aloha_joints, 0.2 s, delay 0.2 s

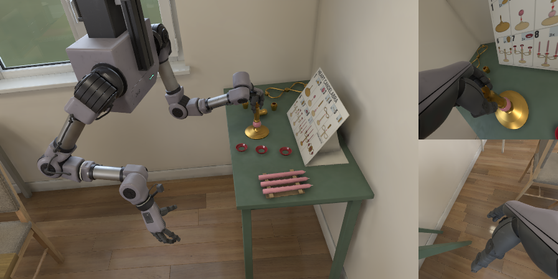R joints -46 12 132 0 -60 100, 243 -298 70, 36 55 -76, 26 -84 -48, 96, tips 15 -12 123, 26 105 124, 5 106 125, -16 106 122, -40 102 103. L joints 5 2 108 -33 -97 62, 435 373 149, 1 -1 -100, -33 -94 0, 31, tips 15 -23 125, 22 -69 125, 5 -70 125, -11 -40 66, -27 -37 59. Torso joints 520. Base. Camera 661 -943 1033, -28 73 -62, 96 27 -10
[0.083, 0.027, 1.876, -0.573, -1.686, 1.086, 0.33, 0.015, -0.023, 0.125, 0.022, -0.069, 0.125, 0.005, -0.070, 0.125, -0.011, -0.040, 0.066, -0.027, -0.037, 0.059, -0.801, 0.204, 2.303, -0.003, -1.049, 1.745, 1.00, 0.015, -0.012, 0.123, 0.026, 0.105, 0.124, 0.005, 0.106, 0.125, -0.016, 0.106, 0.122, -0.040, 0.102, 0.103, 0.520, 0.000, 0.000, 0.000]

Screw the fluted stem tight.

[0.094, 0.018, 1.857, -0.597, -1.699, 1.091, 0.31, 0.015, -0.025, 0.124, 0.022, -0.069, 0.125, 0.005, -0.069, 0.125, -0.011, -0.040, 0.066, -0.027, -0.037, 0.059, -0.802, 0.206, 2.304, -0.001, -1.048, 1.745, 1.00, 0.015, -0.012, 0.123, 0.026, 0.105, 0.124, 0.005, 0.106, 0.125, -0.016, 0.106, 0.122, -0.040, 0.102, 0.103, 0.520, 0.000, 0.000, 0.000]
